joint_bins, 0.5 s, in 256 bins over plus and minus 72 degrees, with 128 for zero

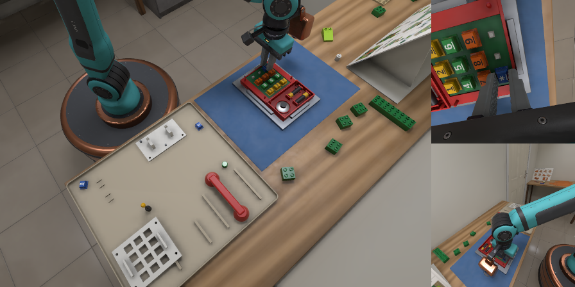R joints -24 5 106 0 69 -50, 636 259 48, -1 0 -100, -96 27 0, 17. Camera 846 -274 646, -27 33 -91, 81 59 -3

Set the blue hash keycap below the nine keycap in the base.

137 121 131 128 132 119 40
